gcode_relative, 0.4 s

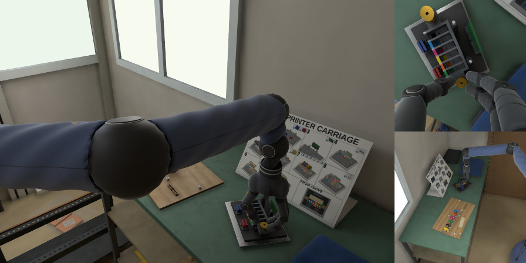R -185 -1042 74, 0 0 -100, -73 -69 0, 21, tips 0 -22 176, 15 21 177, -15 22 178. Base. Camera -692 -567 736, 79 -39 -47, -45 -89 -1

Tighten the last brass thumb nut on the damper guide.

G91 G1 X-0.1 Y0.2 Z2.0 A0.1 B0.0 C1.9 S27.8
M100 (thumb) 0.0 1.0 -0.3
M100 (middle) 0.0 -0.9 -0.3
